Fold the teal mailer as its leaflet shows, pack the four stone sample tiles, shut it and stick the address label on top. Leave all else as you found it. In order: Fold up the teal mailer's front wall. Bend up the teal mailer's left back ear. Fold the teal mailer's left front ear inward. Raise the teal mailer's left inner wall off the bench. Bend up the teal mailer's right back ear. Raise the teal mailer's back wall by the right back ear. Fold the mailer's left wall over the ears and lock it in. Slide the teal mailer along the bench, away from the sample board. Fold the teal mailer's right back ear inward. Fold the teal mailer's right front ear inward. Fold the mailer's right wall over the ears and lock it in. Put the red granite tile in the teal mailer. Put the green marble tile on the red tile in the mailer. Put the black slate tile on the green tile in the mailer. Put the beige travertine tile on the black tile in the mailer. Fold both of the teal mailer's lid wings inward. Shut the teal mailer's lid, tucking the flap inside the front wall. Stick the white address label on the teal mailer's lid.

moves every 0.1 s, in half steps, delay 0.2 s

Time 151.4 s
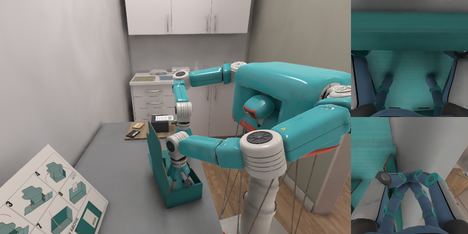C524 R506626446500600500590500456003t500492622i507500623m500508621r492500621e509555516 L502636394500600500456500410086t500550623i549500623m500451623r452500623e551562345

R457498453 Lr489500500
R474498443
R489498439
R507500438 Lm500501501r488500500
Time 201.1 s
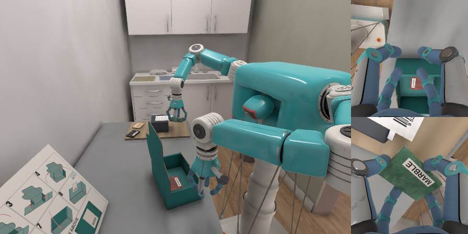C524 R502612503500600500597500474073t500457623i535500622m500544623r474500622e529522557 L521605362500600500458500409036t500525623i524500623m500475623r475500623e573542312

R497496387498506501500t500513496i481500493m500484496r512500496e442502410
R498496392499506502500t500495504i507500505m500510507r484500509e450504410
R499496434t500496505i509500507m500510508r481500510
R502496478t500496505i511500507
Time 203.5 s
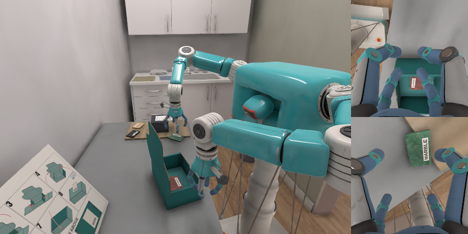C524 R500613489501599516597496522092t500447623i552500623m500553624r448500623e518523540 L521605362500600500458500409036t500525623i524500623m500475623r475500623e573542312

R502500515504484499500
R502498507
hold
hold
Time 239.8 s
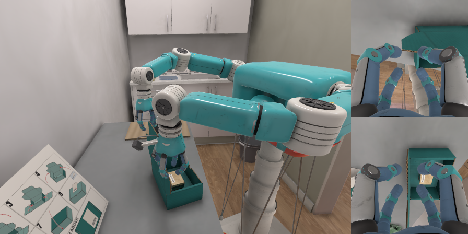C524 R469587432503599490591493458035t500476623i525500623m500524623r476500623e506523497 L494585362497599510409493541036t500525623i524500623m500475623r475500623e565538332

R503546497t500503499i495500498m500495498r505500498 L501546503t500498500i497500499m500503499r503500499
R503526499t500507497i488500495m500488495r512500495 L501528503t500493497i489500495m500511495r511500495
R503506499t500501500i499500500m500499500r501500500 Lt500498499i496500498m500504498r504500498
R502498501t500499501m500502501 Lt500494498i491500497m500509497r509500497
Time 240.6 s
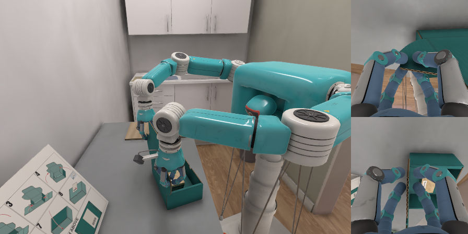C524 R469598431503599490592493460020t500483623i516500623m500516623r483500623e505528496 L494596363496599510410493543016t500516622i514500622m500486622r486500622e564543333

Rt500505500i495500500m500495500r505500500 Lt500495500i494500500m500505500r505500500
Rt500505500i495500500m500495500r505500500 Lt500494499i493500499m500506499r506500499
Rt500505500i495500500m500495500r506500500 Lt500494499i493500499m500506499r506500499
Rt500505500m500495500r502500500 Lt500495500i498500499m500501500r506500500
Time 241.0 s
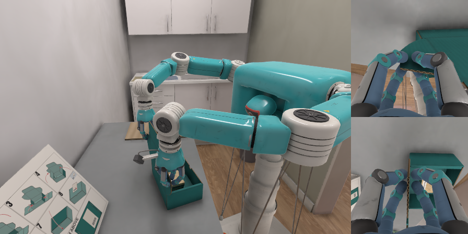C524 R469598431503599490592493460010t500489623i511500623m500512623r488500624e505528496 L494596363496599510410493543010t500512623i511500624m500489624r488500624e564543333

Rt500501500i498500499m500498500r502500499 Lt500497498i493500496m500506497r505500497
Rt500507495i489500493m500490494r511500493 Lt500492494i484500490m500516490r514500491
Rt500513491i480500487m500482487r520500487 L502498501t500486490i476500484m500524484r522500484
Rt500517488i475500482m500477482r525500482 Lt500485490i476500483m500524483r523500483
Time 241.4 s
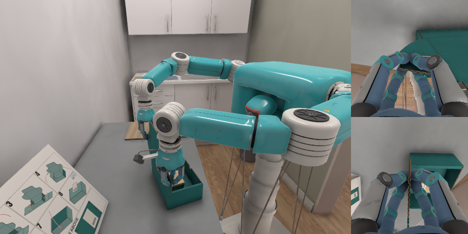C524 R469598431503599490592493460006t500490624i510500624m500509624r490500624e505528496 L494596363496599510410492543006t500509623i509500624m500490624r491500624e564543333

R504496501500502500500t500516490i477500484m500478485r524500484 Lm500522484r522500484
R510494502498514499500t500515490m500479485 L509496505499486502500r521500485
R516496504498528499500 L514496509499470502500
R520496503500536500500e503480510 L517496511502464501500m500522485
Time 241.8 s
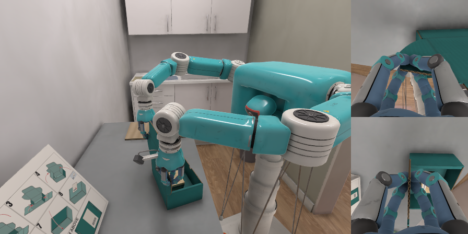C524 R469598431503599490591493459002t500492622i508500622m500507622r492500622e505528497 L494596363496599509410493542002t500508622i507500623m500492622r492500622e565543332

R521494501499538502500 L517496511502464501500
R519496501497538501500 L515496512500462500500
R519496501498536499500 L514496514500462500500
R520496499500536500500 L514496514501464503500
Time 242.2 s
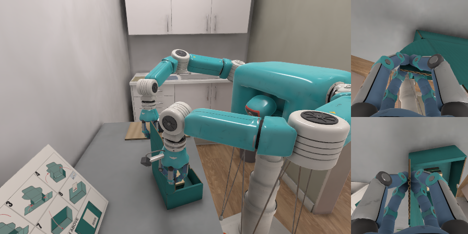C524 R473598432500599489577493436002t500492622i507500622m500507622r492500623e506524500 L497596365493599508402492517002t500508622i507500623m500492622r492500622e567542329

R521496495499538502500 L514496514501464503500
R521496495497538501500 L513496516501462503500
R521496495497536501500e505480498 L513496517499462502500
R522498493497536501500 L510496519500464500500
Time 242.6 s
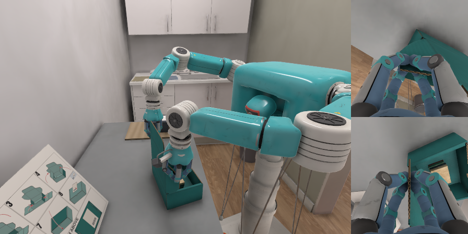C524 R476598432496599490557494418002t500492622i508500622m500507622r492500623e506521501 L500597367490599506401491489002t500508622i507500623m500492622r492500622e568542327

R522498493497538501500 L510496519501464503500
R520498492498538499500 L510498519501462503500
R521498491497536501500 L508496518501462503500
R519498488497536501500 L508496520501464503500
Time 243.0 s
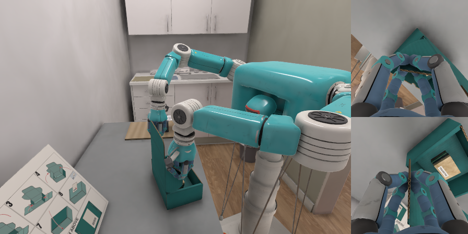C524 R480598431492599490532493405002t500492622i508500622m500507622r492500623e507517500 L502597371488599503408490463002t500508622i507500623m500492622r492500622e568542327

R519498488497536501500e506486483 L506496519500464504500
R517498487497536501500e508484479 L506498519500464504500
R517498487497536503500e508484479 L506498519501464503500
R517498487497536503500e507486481 L503498520501464503500
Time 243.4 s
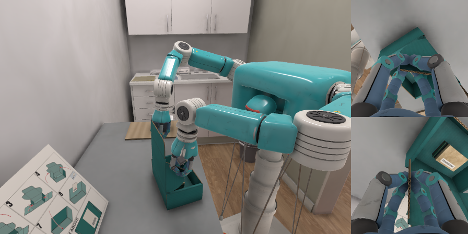C524 R483598429489599491505491400002t500492622i508500622m500507622r492500623e509514497 L503597374485599500422488439002t500508622i507500623m500492622r492500622e568542328

R516498485496536500500e508488479 L501498520500464504500
R514498484496536500500 L501498520500464504500
R514500484495536502500 L499498519500464504500
R516502485494534504500 L502500518502466507500
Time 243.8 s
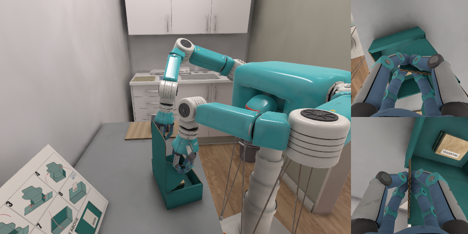C524 R485599427485599492478489403001t500493622i508500622m500507622r492500623e510512492 L503597378483599496441487420002t500508622i507500623m500492622r492500622e566542331

R517504487493530508500 L505502517500470511500
R520508492492520516500 L512508515496478518500
R524516498491512524500 L518514515491488524500
R528522504489504530500 L523520513489496530500
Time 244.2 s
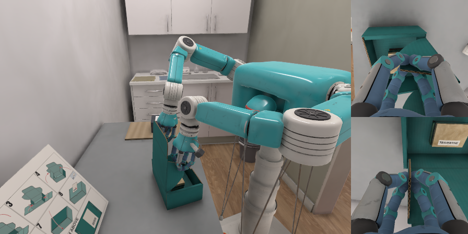C524 R488599424478597492456483412001t500493622i508500622m500507622r492500623e512508489 L504598381479597492463484408002t500508622i507500623m500492622r492500622e565542332

R530526507488498534500 L526524512488500534500
R529532508489494536500 L528528510485506535500
R526536510491490535500 L527532508483510534500e503514497
R522536510494488534500 L524534505483512530500e503518499
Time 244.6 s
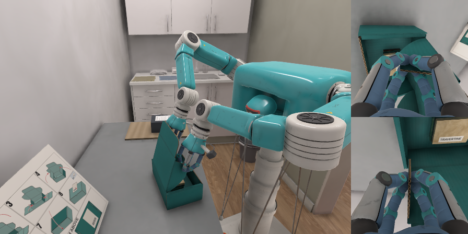C524 R493604426456589486459466415001t500493622i508500622m500507622r492500623e516504484 L508603384458589483472469409002t500508622i507500623m500492622r493500622e567545329

R518536509495488530500 L520532503482512525500
R515532506497488525500 L518528504484510520500
R511528504499490521500 L513524505486510516500
R506518500500494513500 L508512503
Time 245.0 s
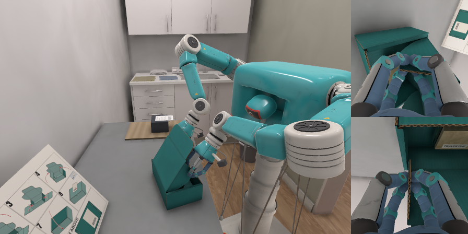C524 R497610428438576478474455415001t500493622i508500622m500507622r492500623e514512479 L513609384439576477474453416002t500508622i507500623m500492623r493500622e567550329

hold
Lm501522484r520500486
L501498503498502499500m501522484
Lm501522484
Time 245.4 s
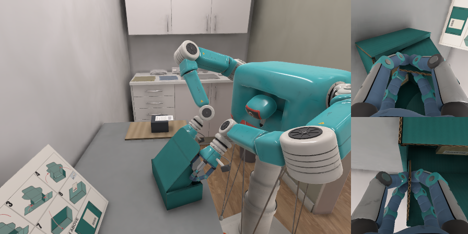C524 R498613428433570476480452414001t500493622i508500622m500507622r492500623e513515477 L514612384434571476474448418003t500508622i507500623m500492623r493500622e567551330

Rt500517488i474499480m500476482r527499480 Lt500490494i482500489m501518489r515500491
Rt500521484i469499474m500471476r532499473 Lt500496498i493500497m500506497r505500497
Rt500522484i468499473m500471475r532499472 Lt500501500i501500500m500499500r499500500
R501502498i468499473r532499472 Lt500502500i502500500m500498500r498500500
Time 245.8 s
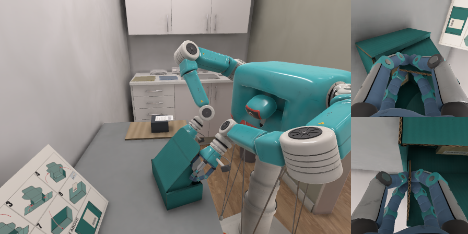C524 R498613428433570476480452414001t500493622i508500622m500507622r492500623e513515477 L514612384434571476474448419003t500508622i507500623m500492623r493500622e567551330

Ri468499473r532499472 Lt500503499i503500499m500497499r497500499
Lt500504499i504500499m500496499r496500499
L500498500t500508500i509500499m500492499r493500500
Lt500508501i509500500m500493500r494500501
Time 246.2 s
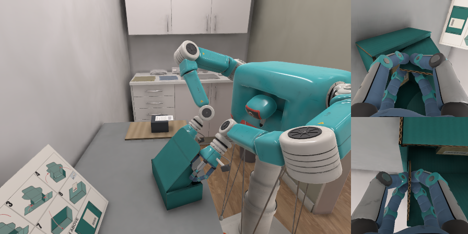C524 R498613429433570476480452414000t500493622i508500622m500507622r492500623e513515477 L514612385434571476474448419009t500511622i510500623m500489623r490500622e567551330

Lt500507502m500495501
Lt500505501i504500501m500498501r497500501
Lt500499500i498500500m500501500r501500500
Lt500494498i492500497m500507497r507500497
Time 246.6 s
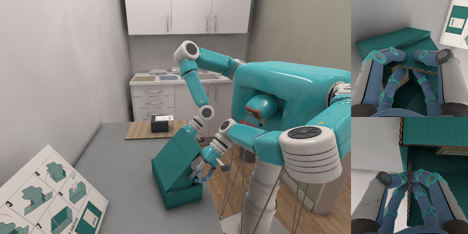C524 R498613429433570476480452414001t500493622i508500622m500507622r492500623e513515477 L514612385434571476473448419024t500520623i519500623m500482623r484500622e567551330

Lt500490496i486500494m500512494r512500494
Lr510500495
L504496501t500499499i498500499m500501500r500500501
L522482504t500502501i503500502m500496502
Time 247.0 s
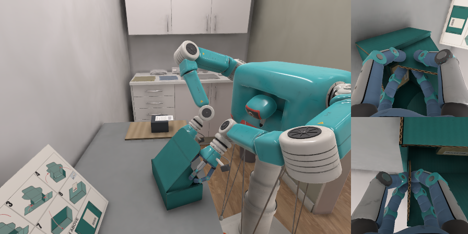C524 R498613429433570476480452414000t500493622i508500622m500507622r492500623e513515477 L514612384434571476473448419012t500515621i512500620m500490619r491500619e567551330

L539468504501500498500m500497502r497500502
L542462484505498491500i500500501r498500501
L535464457511496483500i499500500m500499501e537462452
L516466433512496474500t500504501i504500500m500495501r494500501e549448441
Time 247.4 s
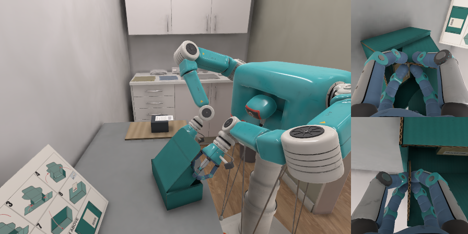C524 R498613428433570476481452414001t500493622i507500622m500507622r492500623e513515477 L519608385435572476472449419014t500515621i514500622m500488620r489500621e569549327

L496468424514496469500t500511501i512500501m500487502r486500502
L462472435515498465500t500515502i518500502m500482502r481500502
Rt500521484i468499472r532499472 L432474454515498465500t500504501i507500501m500493501r492500501
L417480478514498467500t500507501i510500501m500490501r490500501
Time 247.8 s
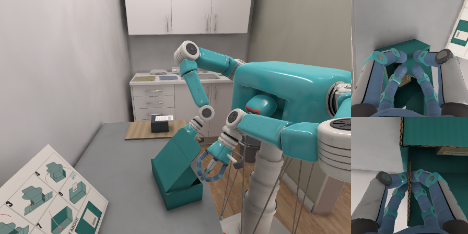C524 R498613428433570476481452414001t500493622i507500622m500507622r492500623e513515477 L521602371452586482466462414028t500522622i519500622m500481622r482500622e579539316

Rt500517489i474499481m500476483r526499481 L416486501513500471500t500513500i514500500m500486500r486500500
Rt500506497i490500495m500491495r510500495 L428492527509502476500t500515500i515500500m500484500r484500500
Rt500499500i501500500m500501500r499500500 L442498549506500483500
Rt500498500i502500500m500502500r498500500 L448502566505500487500i506500500m500494500r494500500
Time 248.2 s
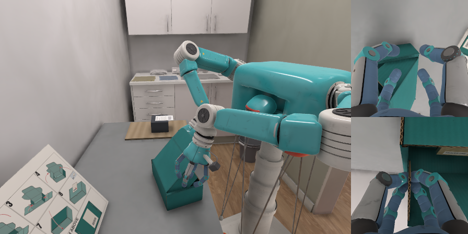C524 R498613428433570476481452414001t500493622i508500622m500507622r492500623e513515477 L504599368473596491460480411054t500535624i533500623m500467623r467500623e570538325

R503498499t500497500i503500500m500503500r497500500 L452506572504500489500
R519486507t500496500i504500500m500504500r496500500e508482495 L455506575503500491500
R536470518503498499500t500496500i505500500m500504500r496500500e513470499 L459504570503498491500
R538466529508494496500t500489500i511500500m500510501r489500500 L477500545
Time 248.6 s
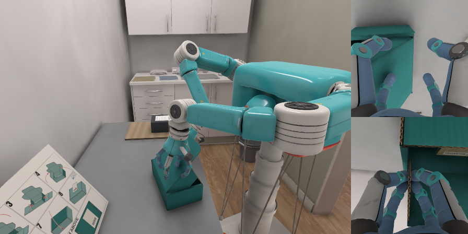C524 R499613428434571476481452414007t500489623i510500623m500510622r489500623e514514477 L493600382484599494458488410069t500541623i541500623m500459623r459500623e559541343

R525470541512490491500t500491500r490500499 L494498517500500500500
R510478553519484488500m500508501r493500500 L500498500
R500480558524480486500t500501500i501500500m500501500r501500500 L503500499t500504500i505500500m500496500r496500500
R498482552525476484500t500507498i490500497m500490497r510500497e507456562 L512510509499500504500t500505500i507500500m500495500r495500500
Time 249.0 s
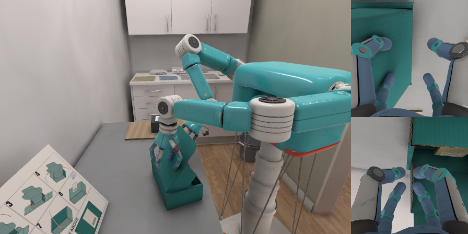C524 R505607436438575477484459410026t500480623i520500623m500518623r480500623e516504483 L489600390487599495458490410070t500542623i541500623m500459623r459500623e556541351

R501480543523474483500t500502500i497500500m500497500r502500500e502470569 L524522515498500506500t500503500m500496500r496500500
R507476528521472484500t500504498i493500497m500493497r506500497e503478563 L526528516497500508500t500507500i513500499m500490500r492500500
R510472514520470486500t500511495i484500492m500484491r516500492e505482551 L521528512497500509500i513500499m500489500
R513472505519468488500t500501500i499500500m500498499r501500500e506486541 L518528509497500509500i513500499m500489500
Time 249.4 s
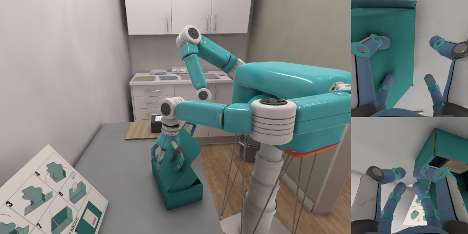C524 R505603446452586481497477403018t500483622i516500622m500515622r484500622e517497497 L491604392484599494458488410077t500545623i545500623m500456623r455500623e556543349

R515470501517468487500t500504499i493500497m500492497r507500497e508486535 L509522503497500509500i511500499m500490499
R515470501518468485500t500493504i508500505m500509505r492500505e509486527 L469500491497500508500m500492499
R515470501518466485500t500496503i507500504m500508504e508488524 L425482479499498508500i505500500
R515472501516468487500e508488518 L406490478499500508500i501500500m500499500
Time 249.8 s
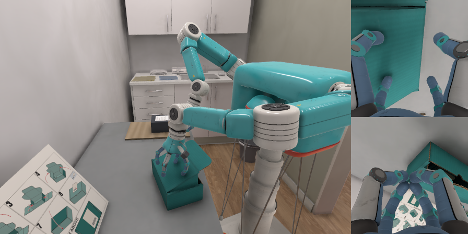C524 R508598447465592483518489402006t500488620i509500619m500508619r490500619e519494505 L493609393478597492458483411091t500551623i556500622m500447623r449500623e557544349

R514474503516468487500 L412512485497500508500i497500501m500504501
R515472501517468487500 L436542500495500507500i494500501m500505501
R516472497517468487500t500504500i496500500m500497500r503500500 L460564515497500508500i493500501
R517474489516466487500t500506500i495500500m500495500r505500500 L483548513
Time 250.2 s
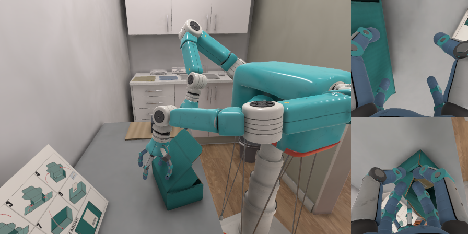C524 R511592447479597488540497409019t500483623i516500623m500516623r484500623e521491508 L474609389473596491460480411093t500551623i558500622m500445623r449500623e553549365

R518476481514466486500i494500500 L494516504
R518478468511468487500t500506500i494500500m500495500r505500500 L500500500
R519482460509468486500t500505500i494500500m500495500r505500500
R519484449507468486500t500505500i494500500m500495500r505500500
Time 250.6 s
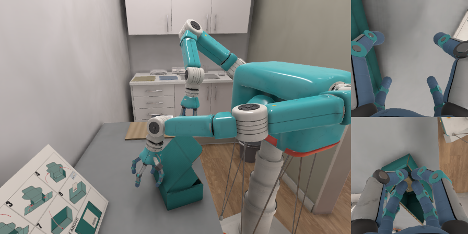C524 R514587444491599495561502421010t500489623i512500624m500512623r488500623e520492506 L470618391471595490460478411090t500551623i552500623m500448624r449500623e553553372

R520484441506470485500t500506500i494500500m500495500r505500500e491520450
R519486437506470485500i494500499m500494500r506500500e493520444
R520486435506468485500t500504498i493500497m500495498r505500498e492526442
R520486435503468486500t500507496i489500494m500491495r509500495e494528442
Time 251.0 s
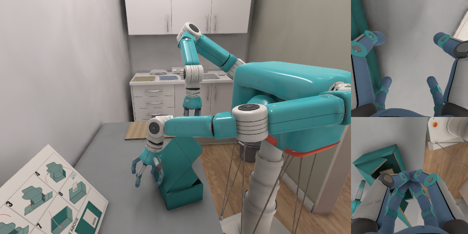C524 R518584433503600499578498437002t500493625i508500625m500508624r491500624e517497496 L470618391471595490460478411090t500551623i552500623m500448624r449500623e553553372

R518488439503472486500i491500495m500492496r508500496e497528444
R514492461503482491500t500508497i490500495m500492496r509500496
Rm500492496
R502496501t500507497i491500495
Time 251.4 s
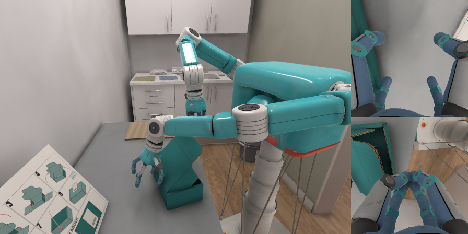C524 R522582419513599504589490455000t500494624i507500625m500507624r492500624e517502484 L470618391471595490460478411090t500551623i552500623m500448624r449500623e553553372

Rt500506497i492500496m500493497r507500497
Rt500505497m500494497
Ri493500496
Rr507500496
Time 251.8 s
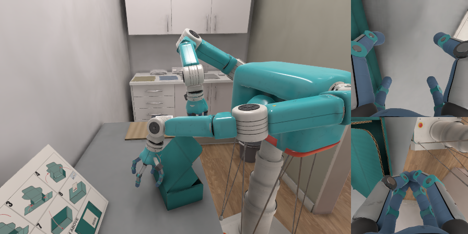C524 R522582419513599505589490456000t500494625i507500625m500507624r492500625e517502484 L470618391471595490460478411090t500551623i552500623m500448624r449500623e553553372

Rt500506497i492500496m500493497
Rt500506496m500493496
Ri491500496m500492496r508500496
hold
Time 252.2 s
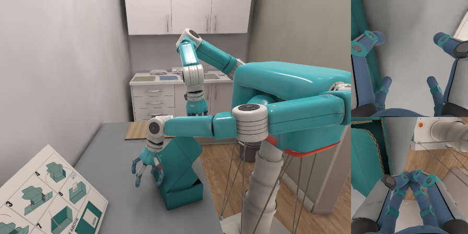C524 R522582419513599505589490456000t500494625i507500625m500507624r492500625e517502484 L470618391471595490460478411090t500551623i552500623m500448624r449500623e553553372

R500502500498500506500 L503496503
R498514495495500513500i492500495r507500496 L505496510
R496522492493500519500m500493496 L505498517
R496524492493498519500 L506498519
